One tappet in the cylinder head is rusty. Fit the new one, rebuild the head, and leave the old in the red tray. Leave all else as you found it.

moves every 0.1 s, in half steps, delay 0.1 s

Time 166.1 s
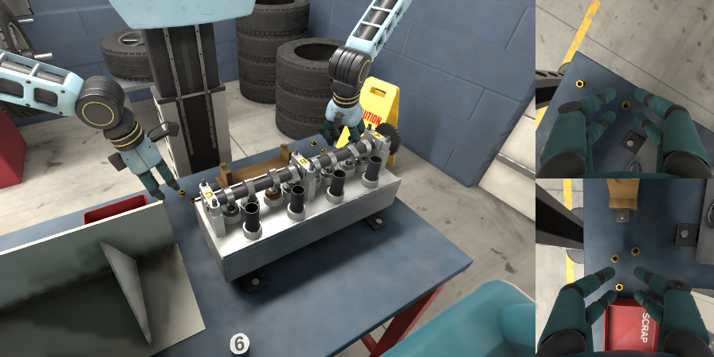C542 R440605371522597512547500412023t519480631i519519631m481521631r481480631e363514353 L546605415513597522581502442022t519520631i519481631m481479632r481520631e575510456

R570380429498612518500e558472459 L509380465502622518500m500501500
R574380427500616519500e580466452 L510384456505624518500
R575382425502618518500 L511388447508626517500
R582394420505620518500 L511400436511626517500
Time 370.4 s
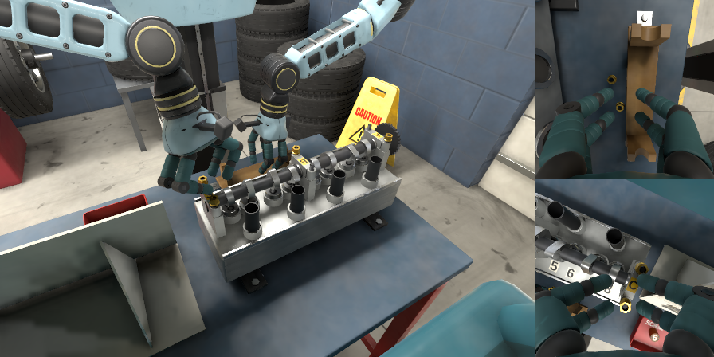C542 R474580339523596482439500421026t519479609i519521609m481521609r481479609e390502340 L494611396485599492452500588027t519522631i519478631m481478631r481522631e564525433

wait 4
L503500499500482500500t500498499i500503499m500502499r500497499
L506500499500462500500t500494498i500508498m500507498r500492498
L509500497501436498500t500498500i500502500m500501500r500498500
L511502495502418497500t500497499i500505499m500505499r500495499
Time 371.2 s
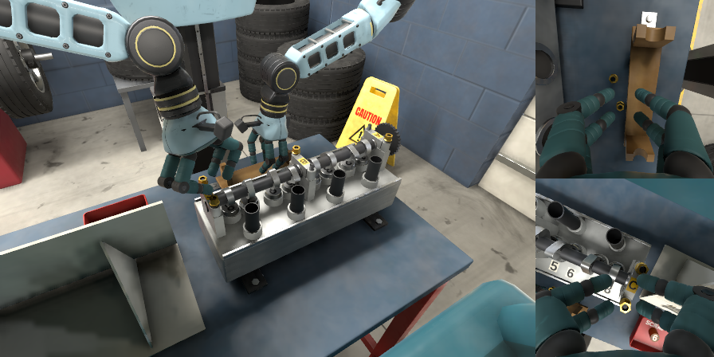C542 R474580339523596482439500421026t519479609i519521609m481521609r481479609e390502340 L495611396486599491446500584023t519520630i519480630m481480630r481520630e564526434

L512502493504404498500t500501501i500500501m500500501r500500501
L513502492504396498500t500497499i500506499m500505499r500494499
L516502491504390498500t500500501i500501500m500500501r500499500
L516502491504390498500t500501501i500497501m500498501r500503501
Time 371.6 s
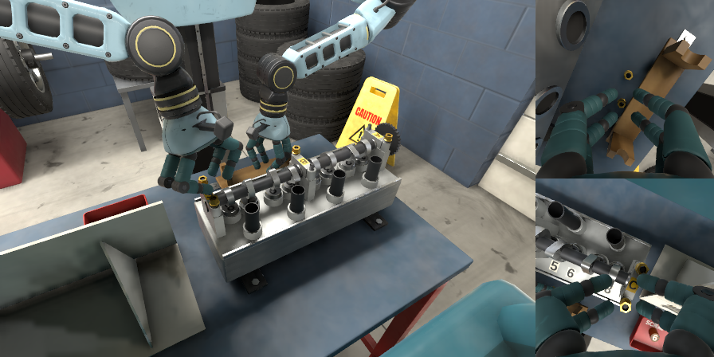C542 R474580339523596482439500421026t519479609i519521609m481521609r481479609e390502340 L497611394492599488412499548018t519518630i519484630m481483630r481516630e563531437

L516502491504396498500t500502501i500496501m500497501r500504501
L513502492503406499500
L510500492503422499500
L508502496503438499500
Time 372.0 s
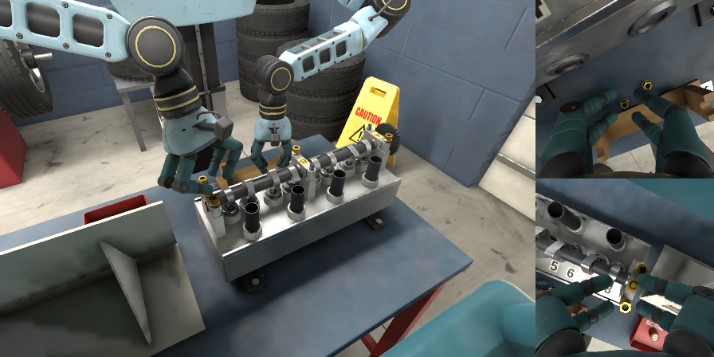C542 R474580339523596482439500421026t519479609i519521609m481521609r481479609e390502340 L500612393501599489400500490020t519519631i519482631m481481631r481518631e561536439

L504510498500460500500
L502520501500480500500
L502528501
L499530502
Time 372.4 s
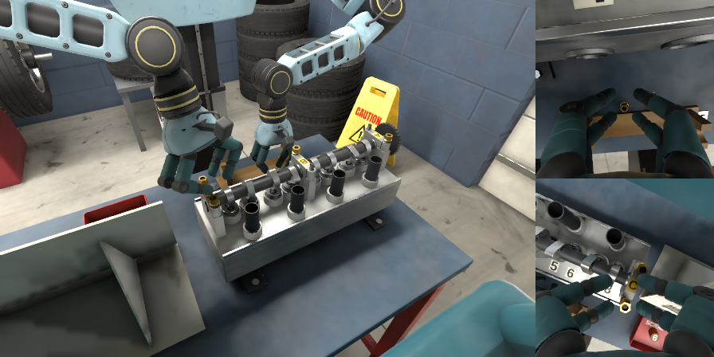C542 R474580339523596482439500421026t519479609i519521609m481521609r481479609e390502340 L501613392504599490407500463021t519519631i519482631m481481631r481518631e559539439

L499528502
L499524502
L501516503
L501508503
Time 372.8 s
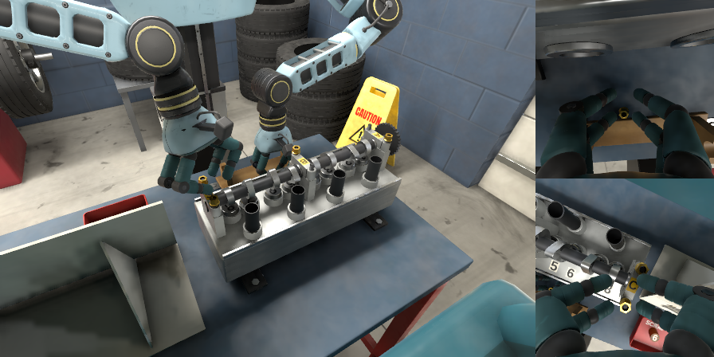C542 R474580339523596482439500421026t519479609i519521609m481521609r481479609e390502340 L501618392504599490407500462021t519519631i519482631m481481631r481518631e558540440

hold
hold
hold
Lt500495500i500505500m500504500r500495500
hold
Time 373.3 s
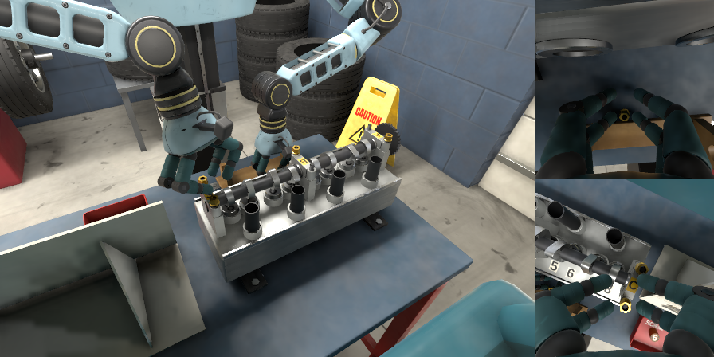C542 R474580339523596482439500421026t519479609i519521609m481521609r481479609e390502340 L501619392504599490407500462020t519519631i519482631m481481631r481518631e558541440

Lt500495500m500504500
Lt500495500i500505500m500504500r500495500
Li500504500m500504500
Lt500499499i500501499m500502499r500498499
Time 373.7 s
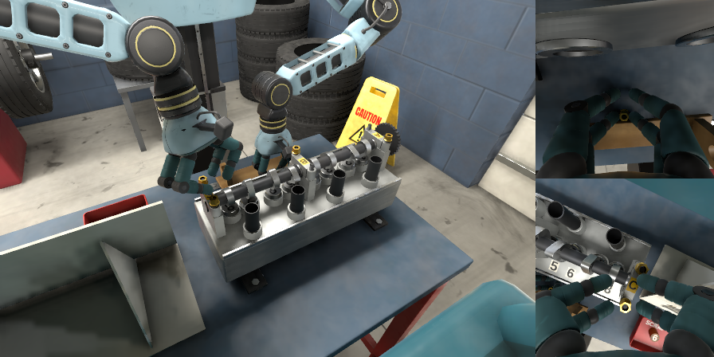C542 R474580339523596482439500421026t519479609i519521609m481521609r481479609e390502340 L501619392504599490407500462008t519512631i519488631m481485631r481514631e558541440

Lt500497498i500505497m500506497r500494497
Lt500494497i500509496m500511495r500489495
Lt500494497i500510496m500512495r500487495
L499500502r500488495
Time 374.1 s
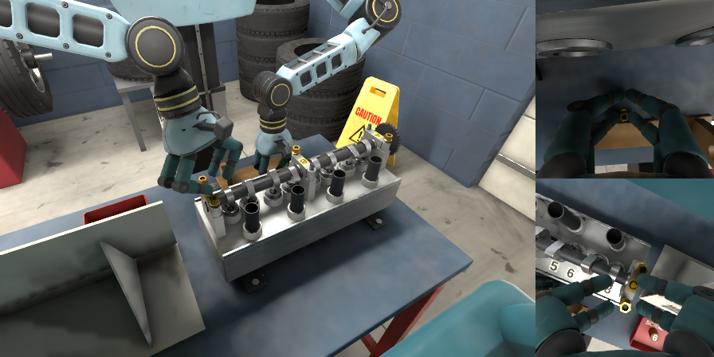C542 R474580339523596482439500421026t519479609i519521609m481521609r481479609e390502340 L501619392504599490407500462000t519507629i519493628m481487630r481512631e558541440

L500500500t500499500i500501500m500507498r500492497
L502500497t500503501i500497501m500503499r500497499
L504500493t500502501
L506500492
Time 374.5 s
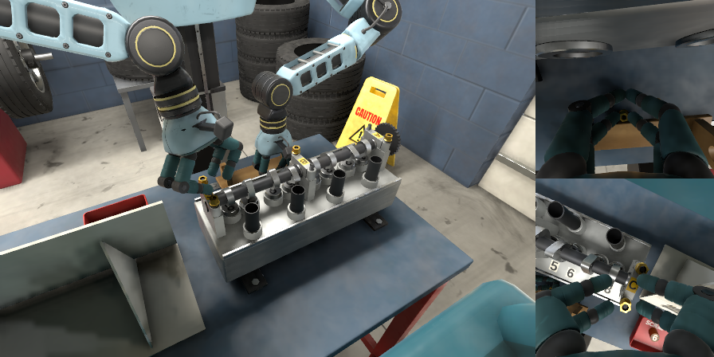C542 R474580339523596482439500421026t519479609i519521609m481521609r481479609e390502340 L501619392504599490407500462000t519509629i519493629m481486630r481512631e558541440

L507500493t500498499i500503499m500508497r500492497
L507498493t500495498i500507497m500512495r500488495
L507498493
L506500492
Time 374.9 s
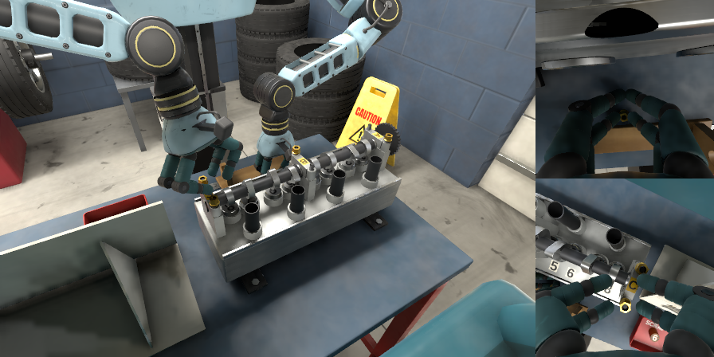C542 R474580339523596482439500421026t519479609i519521609m481521609r481479609e390502340 L502619390504599490407500462000t519507629i519494628m481487630r481512630e558540439

L504500493t500502501i500497501m500503499r500497499
hold
Lt500502501
Lt500498500i500503499m500508498r500492497
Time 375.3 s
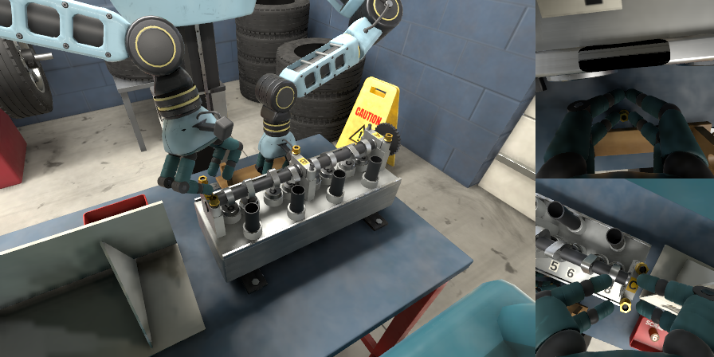C542 R474580339523596482439500421026t519479609i519521609m481521609r481479609e390502340 L503619389504599490407500462000t519509630i519492629m481486630r481513631e558540439

Lt500495498i500507497m500512496r500488495
hold
Lt500497498
Lt500501500i500499500m500506498r500494498
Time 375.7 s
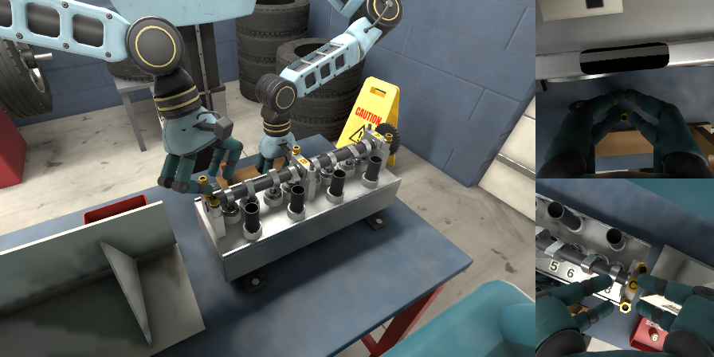C542 R474580339523596482439500421026t519479609i519521609m481521609r481479609e390502340 L503619389504599490407500462000t519507629i519494628m481487630r481512630e558540439

Lt500503501i500497501m500503499r500497499
Lt500508502i500492502m500498500r500502500
Lt500510502i500489503m500495501r500506501
Li500490502r500506500
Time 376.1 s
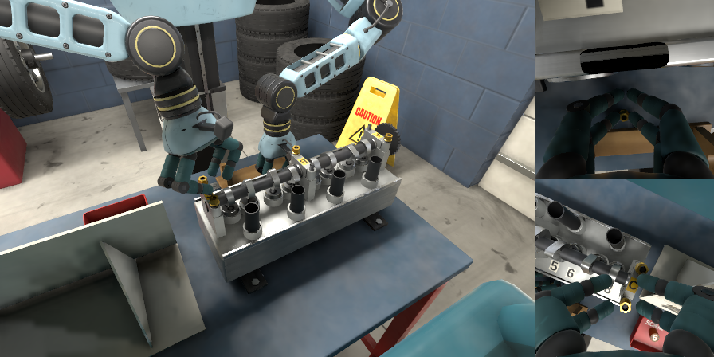C542 R474580339523596482439500421026t519479609i519521609m481521609r481479609e390502340 L503619389504599490407500462006t519512630i519490629m481485631r481513631e558540439

Lm500496500
Lm500498500
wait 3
L500498500
Le503494492
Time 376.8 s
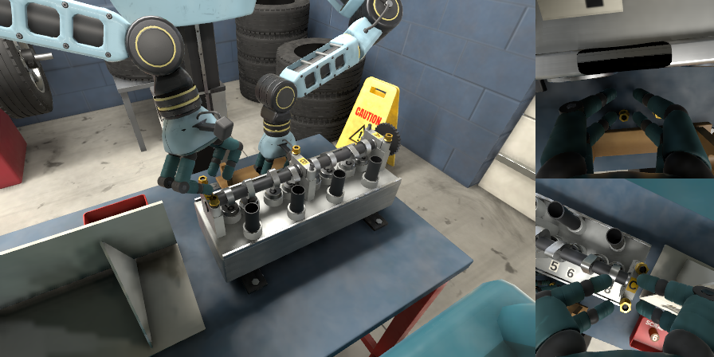C542 R474580339523596482439500421026t519479609i519521609m481521609r481479609e390502340 L503619389504599490407500462020t519518631i519482631m481481631r481519631e558540439

hold
L501496503
L501494503
L501490503
